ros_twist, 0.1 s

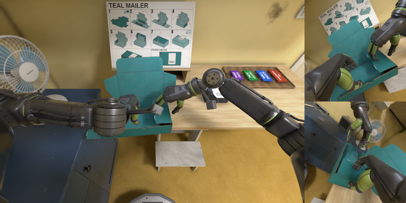R 455 -62 947, 2 21 -98, 5 98 21, 46, tips 15 17 125, 24 76 125, 6 79 125, -10 40 66, -21 39 59. L 401 59 989, 16 -14 -98, -98 -10 -14, 44, tips 15 -17 124, 21 -77 125, 4 -77 125, -13 -78 121, -27 -79 109. Base. Head 0 49. Camera 98 0 1409, 66 0 -75, 0 -100 0

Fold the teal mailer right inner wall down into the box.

right_twist: {linear: {x: 0.000, y: 0.000, z: 0.000}, angular: {x: 0.00, y: 0.00, z: 0.00}}
right_gripper: {position: 0.044}
right_thumb: {thumb_x: 0.000, thumb_y: 0.000, thumb_z: 0.000}
right_index: {index_x: 0.000, index_y: 0.000, index_z: 0.000}
right_middle: {middle_x: 0.001, middle_y: -0.012, middle_z: -0.005}
right_ring: {ring_x: 0.000, ring_y: 0.000, ring_z: 0.000}
right_little: {little_x: 0.000, little_y: 0.000, little_z: 0.000}
left_twist: {linear: {x: -0.038, y: -0.140, z: -0.034}, angular: {x: 0.36, y: -0.56, z: 0.12}}
left_gripper: {position: 0.045}
left_thumb: {thumb_x: 0.000, thumb_y: 0.000, thumb_z: 0.000}
left_index: {index_x: 0.000, index_y: 0.000, index_z: 0.000}
left_middle: {middle_x: 0.000, middle_y: 0.000, middle_z: 0.000}
left_ring: {ring_x: 0.000, ring_y: 0.000, ring_z: 0.000}
left_little: {little_x: 0.000, little_y: 0.000, little_z: 0.000}
cmd_vel: {linear: {x: 0.000, y: 0.000}, angular: {z: 0.00}}
head: {pan: 0.00, tilt: 0.00}
